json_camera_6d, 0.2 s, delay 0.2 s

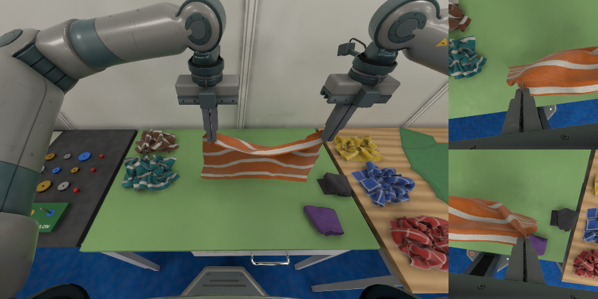R 292 -38 468, 0 67 74, 100 -1 1, 2. L -35 -37 468, 0 66 75, 100 -1 0, 3. Base. Head 0 48. Camera 1466, 0 -67 -75
{"right": {"position": [0.292, -0.038, 0.468], "rotation": [-0.013, -0.742, 0.671, 1.000, -0.009, 0.009], "gripper": 0.002}, "left": {"position": [-0.035, -0.037, 0.468], "rotation": [-0.007, -0.750, 0.661, 1.000, -0.006, 0.003], "gripper": 0.003}, "base": [0.000, 0.000, 0.000], "head": [0.001, 0.838]}

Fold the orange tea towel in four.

{"right": {"position": [0.292, -0.038, 0.468], "rotation": [-0.012, -0.742, 0.671, 1.000, -0.009, 0.008], "gripper": 0.000}, "left": {"position": [-0.035, -0.037, 0.468], "rotation": [-0.007, -0.750, 0.661, 1.000, -0.005, 0.004], "gripper": 0.000}, "base": [0.000, 0.000, 0.000], "head": [0.001, 0.838]}
